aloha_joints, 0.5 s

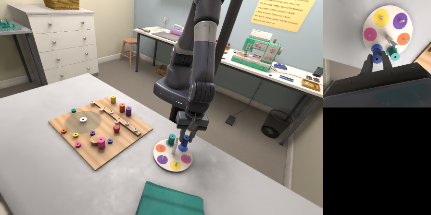R joints -35 41 96 0 43 0, 408 240 68, 0 -1 -100, 57 -82 1, 27. Torso joints 512. Base. Camera 889 354 546, -72 -37 -58, -54 83 14
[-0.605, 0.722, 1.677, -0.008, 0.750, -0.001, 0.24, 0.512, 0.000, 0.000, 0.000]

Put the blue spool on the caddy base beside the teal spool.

[-0.604, 0.752, 1.679, -0.008, 0.718, -0.002, 0.19, 0.512, 0.000, 0.000, 0.000]
